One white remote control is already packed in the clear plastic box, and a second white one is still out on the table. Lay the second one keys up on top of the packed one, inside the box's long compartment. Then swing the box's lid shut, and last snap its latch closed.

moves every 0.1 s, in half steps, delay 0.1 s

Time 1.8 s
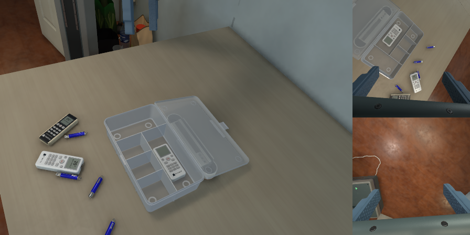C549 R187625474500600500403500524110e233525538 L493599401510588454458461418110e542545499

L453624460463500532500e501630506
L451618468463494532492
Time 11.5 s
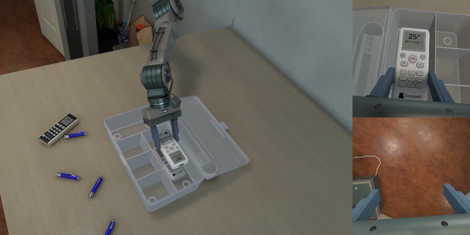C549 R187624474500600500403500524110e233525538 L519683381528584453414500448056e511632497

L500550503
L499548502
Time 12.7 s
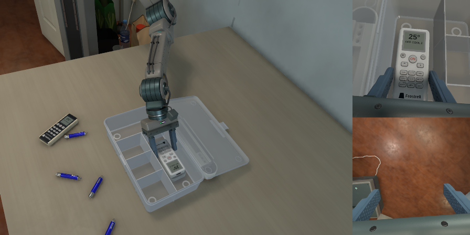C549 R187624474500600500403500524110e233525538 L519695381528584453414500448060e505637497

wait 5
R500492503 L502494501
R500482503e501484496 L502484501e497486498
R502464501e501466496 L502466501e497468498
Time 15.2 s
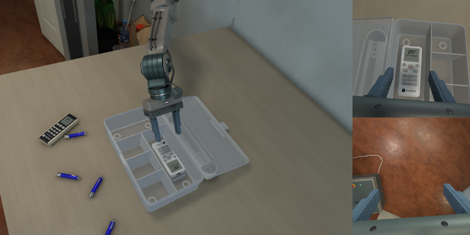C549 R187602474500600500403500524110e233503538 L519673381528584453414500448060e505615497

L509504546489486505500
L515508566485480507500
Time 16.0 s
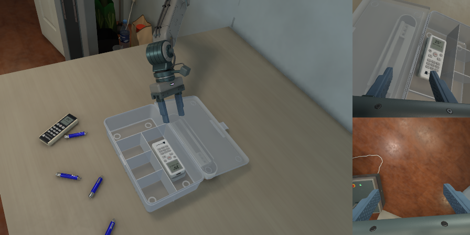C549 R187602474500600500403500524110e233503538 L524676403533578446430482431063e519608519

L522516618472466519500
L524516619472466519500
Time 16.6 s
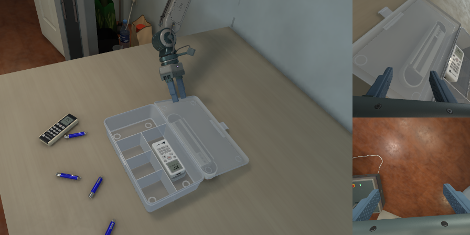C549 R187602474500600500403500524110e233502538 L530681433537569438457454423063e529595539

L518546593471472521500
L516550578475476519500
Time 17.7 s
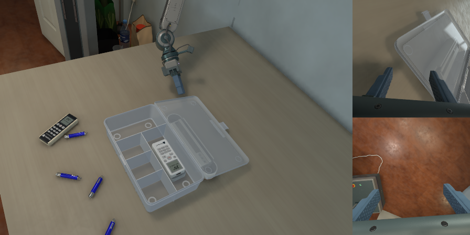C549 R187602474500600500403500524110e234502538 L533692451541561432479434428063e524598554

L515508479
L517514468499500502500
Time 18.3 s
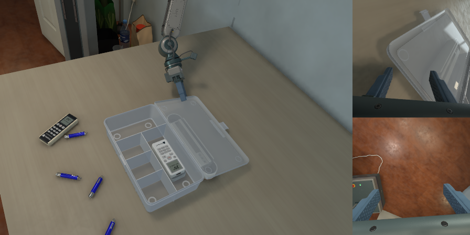C549 R187602474500600500403500524110e234502538 L537695444540561432480434428063e522601550

L510498485501500498500
L506486492502502497500
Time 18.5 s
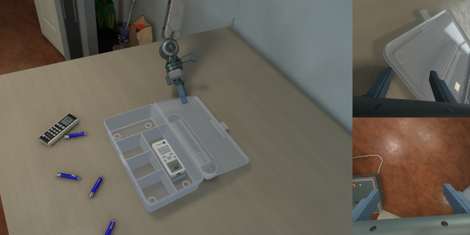C549 R187602474500600500403500524110e234502538 L538696443540561432480434428063e521603548

L502464494506508492500
L499442494511512488500
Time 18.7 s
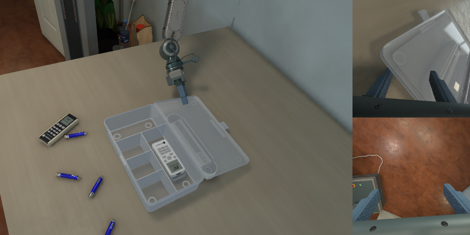C549 R187602474500600500403500524110e234502538 L538695442541562432479434428066e522603547

L493416493515520481500
L485396490520524478500
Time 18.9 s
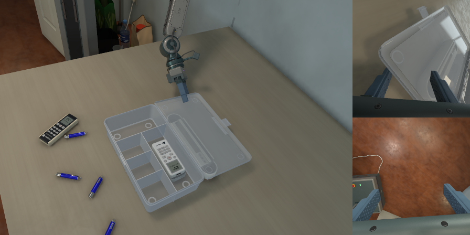C549 R187602474500600500403500524110e234502538 L538691441541562433474437426067e524600547

L472386485523528474500
L459384479526530474500
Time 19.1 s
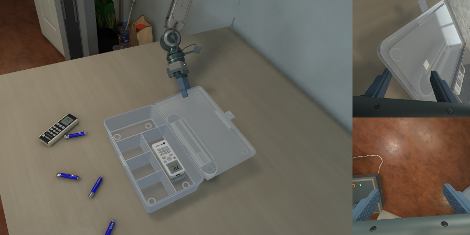C549 R187602474500600500403500524110e234502538 L537682440540563434466443425067e530592545

L443390473528532473500
L431398466530534475500
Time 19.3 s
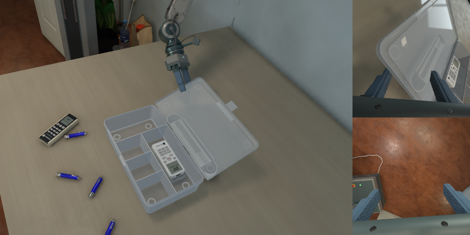C549 R187602474500600500403500524110e234502538 L534673439539565435456451425067e536582541

L420412461532534476500
L412424458530536477500
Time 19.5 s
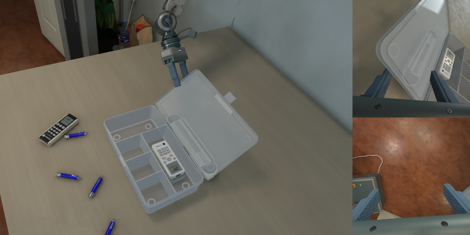C549 R187602474500600500403500524110e234502538 L529666436538568437446461425067e541573534

L409438458530536477500
L413452461529536479500
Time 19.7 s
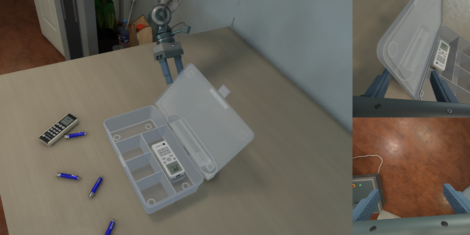C549 R187602474500600500403500524110e234502538 L522660432537571439437471428066e542569528

L421470467528536478500
L427484468523536474500
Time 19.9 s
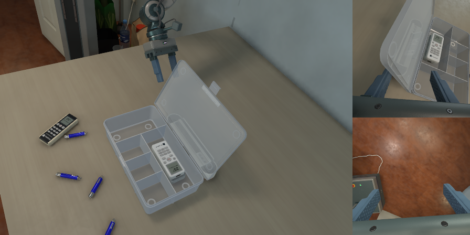C549 R187602474500600500403500524110e233502538 L515656429535573442429481432066e541572527

L428500467517538473500
L427514461512538469500
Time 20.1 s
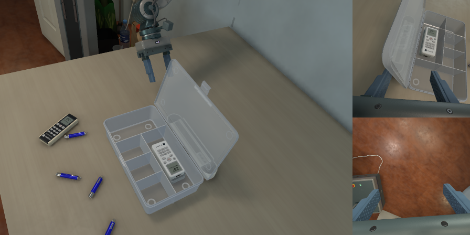C549 R187602474500600500403500524110e233502538 L509655427535575443422490439066e538580528

L423528453509538467500
L416540446506536463500
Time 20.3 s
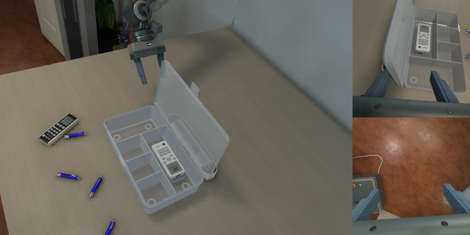C549 R187602474500600500403500524110e233502538 L504657424535574442415498447066e532592531

L413552444505534462500
L415562448504532463500
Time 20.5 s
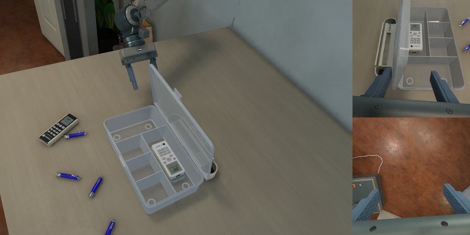C549 R187602474500600500403500524110e234502538 L499659420536572440412505453066e520607533

L423568456504530466500
L435570467505528469500
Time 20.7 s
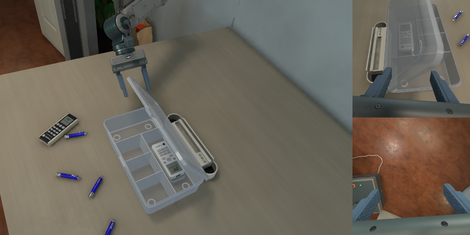C549 R187602474500600500403500524110e234502538 L492664416538569438409515461066e506620533

L448568476505524472500
L461564482506522475500
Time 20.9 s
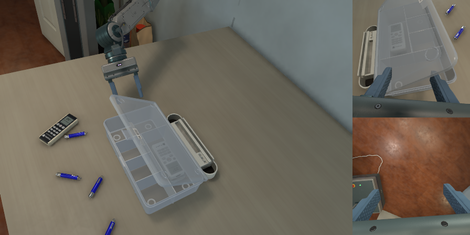C549 R187602474500600500403500524110e233502538 L485671412539566436408526470066e495627533

L472552488505518482500
L480540493504512488500
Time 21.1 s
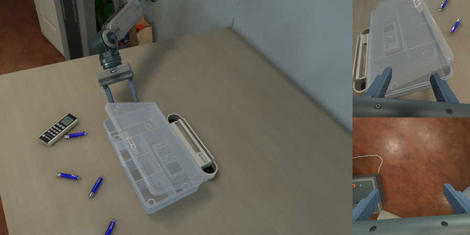C549 R187602474500600500403500524110e233502538 L482676410540564434409533476066e487631533

L484522501503508492500
L488510511
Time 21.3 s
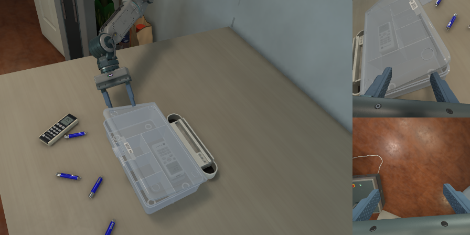C549 R187602474500600500403500524110e233502538 L481679410540563434409536479066e483633533

L486502524
L483500535
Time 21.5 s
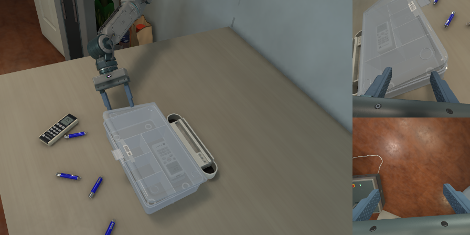C549 R187602474500600500403500524110e233502538 L479680410540563434409537481066e481634533

L483498535
L487500530
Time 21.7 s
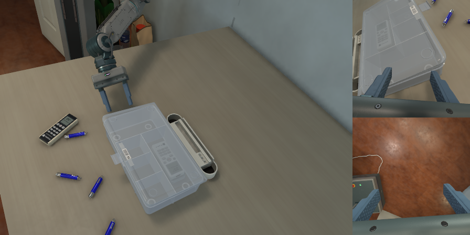C549 R187602474500600500403500524110e233502538 L478680413540563434409537481066e480634536

L492498519
hold
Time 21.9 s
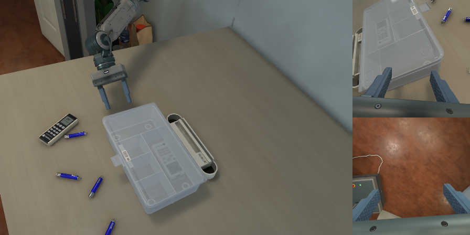C549 R187602474500600500403500524110e233502538 L476680415540563434409537481066e480634538

hold
hold
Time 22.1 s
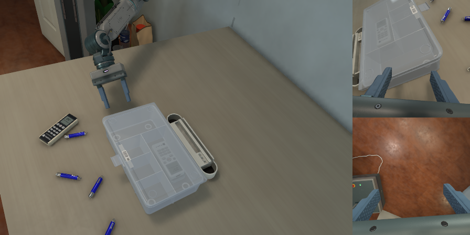C549 R187602474500600500403500524110e233502538 L476680416540563434409537481066e479634539

hold
hold
L504494491502496501500
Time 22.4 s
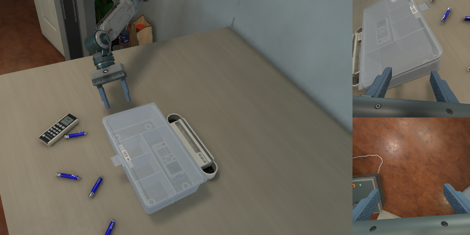C549 R187602474500600500403500524110e233502538 L476680416540563434409537481066e479634539

L506486477503494502500
L511476454509488504500
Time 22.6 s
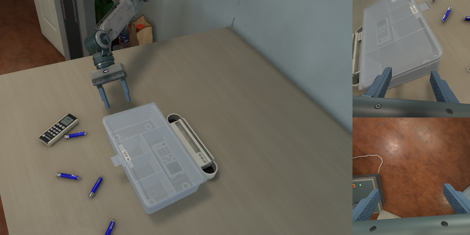C549 R187602474500600500403500524110e233502538 L476680416540564434409537480066e479634539

L515468430517482504497
L519462406521474505500
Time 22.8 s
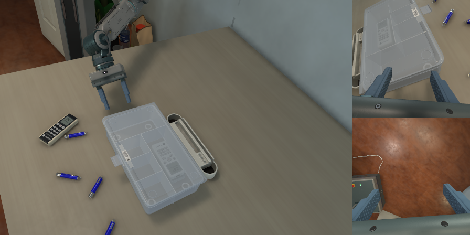C549 R187602474500600500403500524110e233502538 L477678412542565437410537478066e479634535

L520460387525470506500
L524460375527466507500
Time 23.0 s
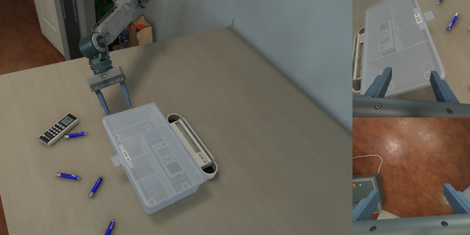C549 R187602474500600500403500524110e234502538 L478675404545569444411537474066e478635526

L525460371528466505500
L523464370527464504500
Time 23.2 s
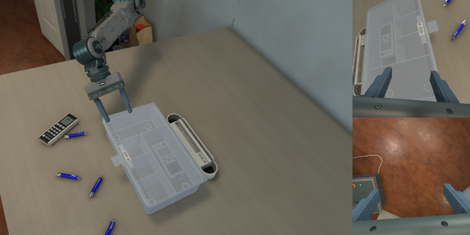C549 R187602474500600500403500524110e234502538 L480673394549574454413538469066e475635512

L522472374527466504500
L520484385525468503500
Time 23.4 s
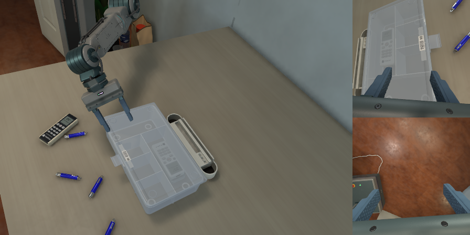C549 R187602474500600500403500524110e233502538 L482671386551577462415539465066e471632496

L517496399522470503500
L513506426516478501500
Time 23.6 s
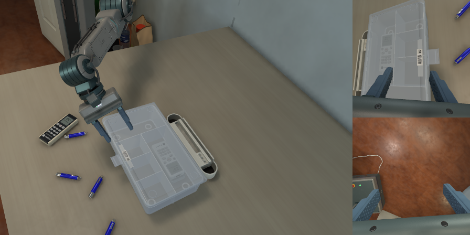C549 R187602474500600500403500524110e233502539 L484669374554580475419542459063e466627482

L510510448512484501500
L507508473
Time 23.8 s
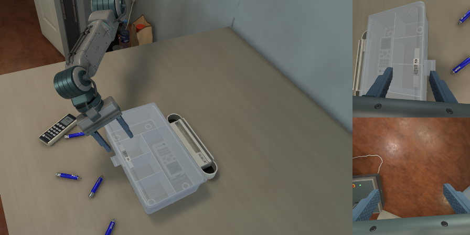C549 R187602474500600500403500524110e233502539 L484670368555581482421543456063e462621470

hold
hold
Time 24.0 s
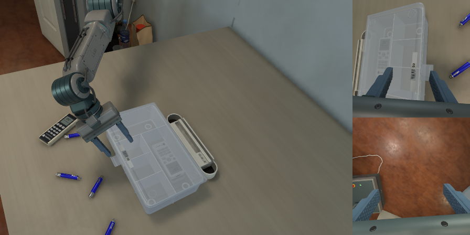C549 R187602474500600500403500524110e233503539 L485671366556582485423544455063e460617465

hold
hold
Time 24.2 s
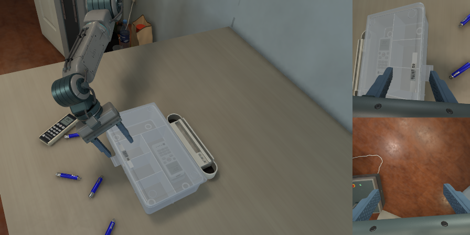C549 R187602474500600500403500524110e233503539 L485671366556582485423544455063e459617464

L502500501
hold
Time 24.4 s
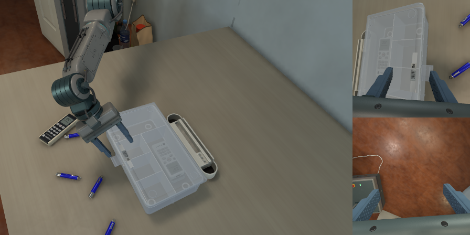C549 R187602474500600500403500524110e233503539 L485671366556582485423544455063e459617464

hold
hold
L503498502
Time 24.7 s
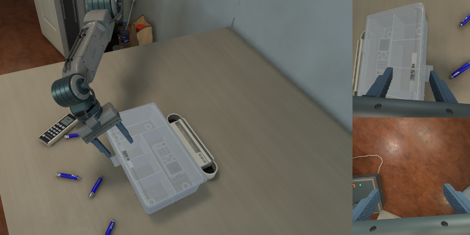C549 R187602474500600500403500524110e233503539 L485671365556582485423544455063e459617464

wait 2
L510510500
L516520499
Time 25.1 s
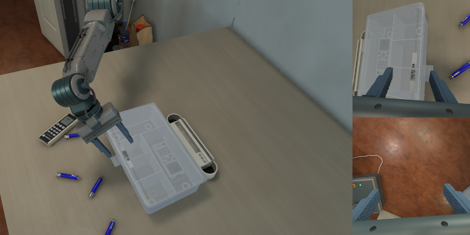C549 R187602474500600500403500524110e233502539 L485671366556582485423544455063e459617464

L523536499
L526546498
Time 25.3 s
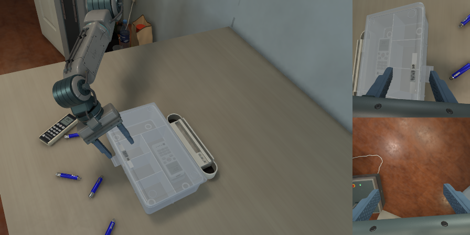C549 R187602474500600500403500524110e233502539 L486672365556582485423544455063e459616464

L523550499
L519548501
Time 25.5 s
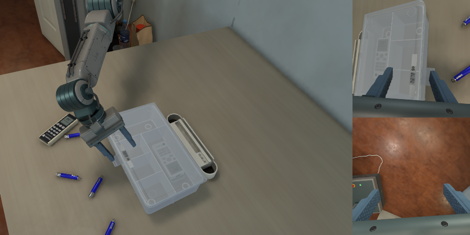C549 R187602474500600500403500524110e233502539 L487675365556582485423544455063e460616463

L512542504
L509536504
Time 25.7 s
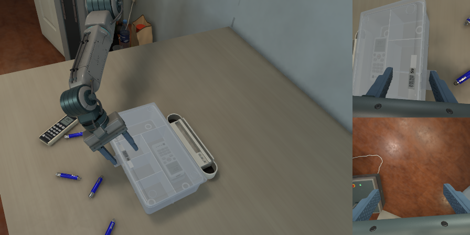C549 R187602474500600500403500524110e233502539 L489680365556582485423544455063e459615462

L508530506
L510524507
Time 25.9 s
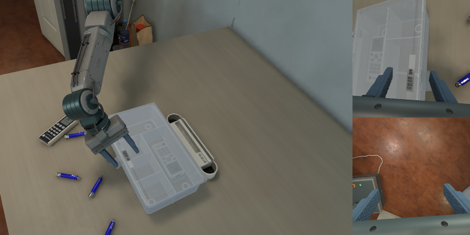C549 R187602474500600500403500524110e233502539 L490683365556582485423544455063e459614461

L511518508
L513516506
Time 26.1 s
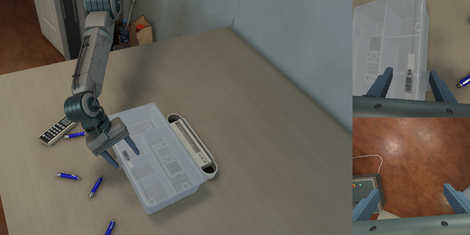C549 R187602474500600500403500524110e233502539 L490685365556582485423544455063e459614460

L513516506
L514518505
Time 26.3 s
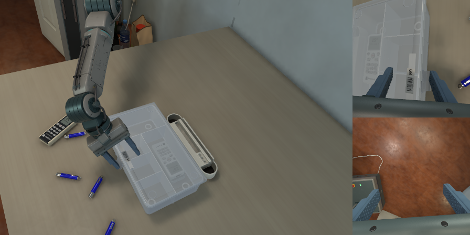C549 R187602474500600500403500524110e233502539 L490686365555582485422544455063e459614460

L515520506503498500500
L518524505504498498491
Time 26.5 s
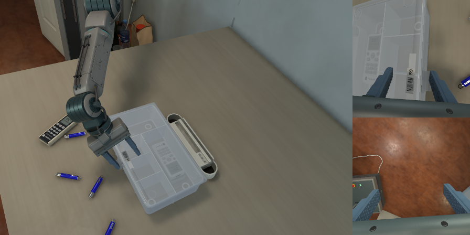C549 R186602475500600500403500524110e233502539 L491686366555582484422544455063e459613460

L518526505
R508494496 L520528507
